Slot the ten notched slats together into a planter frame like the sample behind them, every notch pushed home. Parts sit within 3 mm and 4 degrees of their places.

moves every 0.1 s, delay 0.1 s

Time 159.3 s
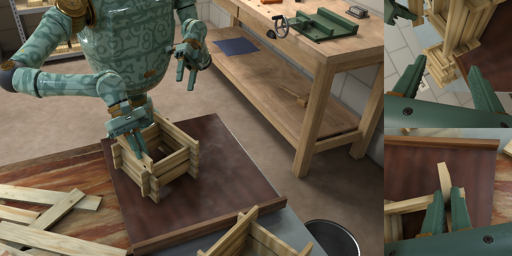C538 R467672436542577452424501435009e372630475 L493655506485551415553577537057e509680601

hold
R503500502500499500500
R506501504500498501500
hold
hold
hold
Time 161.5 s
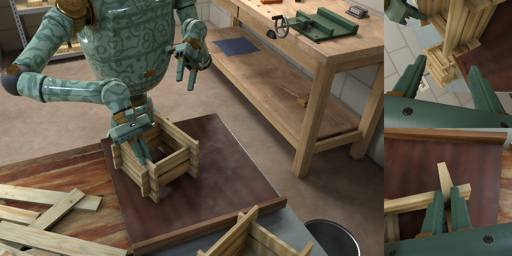C538 R469679437542577452425500434009e374633475 L493655506485551415553577537057e510680601

hold
hold
R500502501500500500527
hold
R500501500
hold
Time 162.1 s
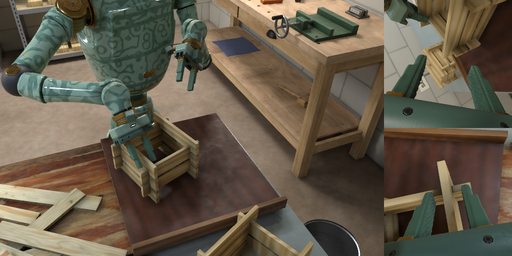C538 R469680437542577452425500434036e374633475 L493655506485551415553577537057e510680601

R500493500
R500484500
R500473500
R500463501
R499457501
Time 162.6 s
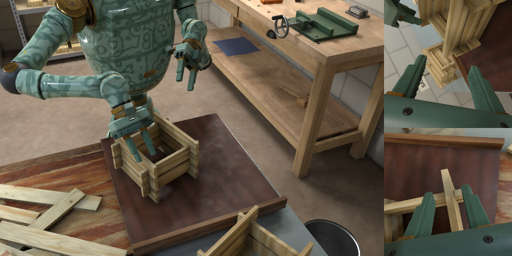C538 R469672437542577452425500434036e374631474 L493655506485551415553577537057e510680601

R499456501
R500464500
R501473500
R500483500
hold
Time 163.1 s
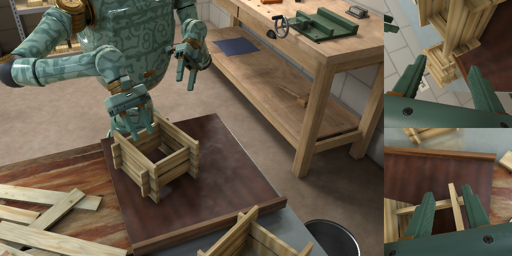C538 R469653437542577452425500434036e375624472 L493655506485551415553577537057e509680601

hold
hold
hold
hold
hold
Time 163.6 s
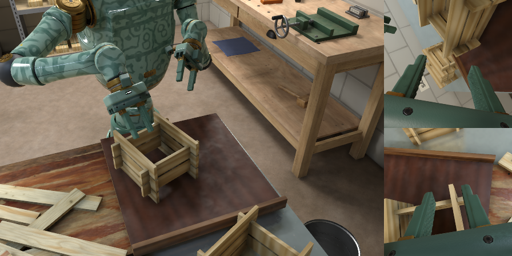C538 R469652437542577452425500434036e375624472 L493655506485551415553577537057e510680601

hold
hold
hold
